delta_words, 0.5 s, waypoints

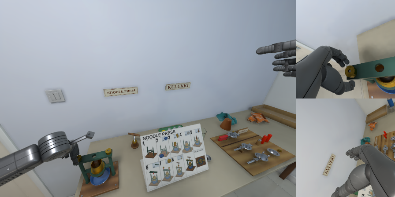R 306 -1 264, -43 21 88, 90 15 41, 96, tips 15 -12 123, 21 106 124, 4 106 125, -13 107 122, -28 104 102. L -358 468 330, 0 100 1, 60 1 -80, 44, tips 16 -18 125, 24 -77 126, 7 -77 125, -10 -40 66, -21 -40 59. Base. Camera 694, 0 40 92, 100 0 0

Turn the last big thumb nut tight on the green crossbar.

R away 1 tipaway 0t500500500 L right 7 away 3 tipaway 0 open 1t500501500m500501500r500500500l499500500 B500500500
